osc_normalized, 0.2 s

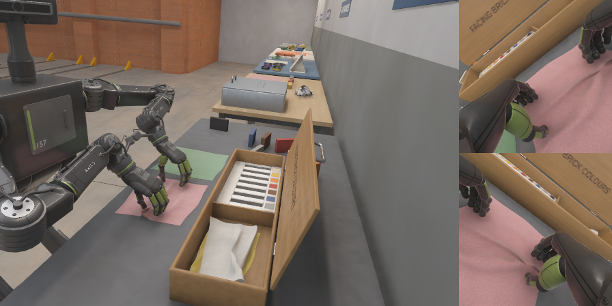R 406 33 820, 1 11 -99, 98 18 3, 34, tips 15 22 124, 21 71 125, 4 71 125, -12 71 122, -27 73 109. L 385 200 820, 3 -9 -100, -100 -2 -3, 56, tips 15 -12 125, 21 -83 125, 4 -83 126, -12 -83 122, -28 -85 109. Base. Camera 851 -670 1357, -27 88 -39, 94 32 7

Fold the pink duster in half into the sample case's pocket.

[0.000, 0.000, 0.000, 0.000, 0.000, 0.000, 0.40, 0.000, 0.016, 0.000, 0.000, -0.008, 0.000, 0.000, -0.006, -0.003, 0.000, 0.000, 0.000, 0.000, 0.000, 0.000, 0.000, 0.000, 0.000, 0.000, 0.000, 0.000, -0.17, 0.000, 0.000, 0.000, 0.000, 0.000, 0.000, 0.000, 0.000, 0.000, 0.000, 0.000, 0.000, 0.000, 0.000, 0.000, 0.000, 0.000, 0.000]
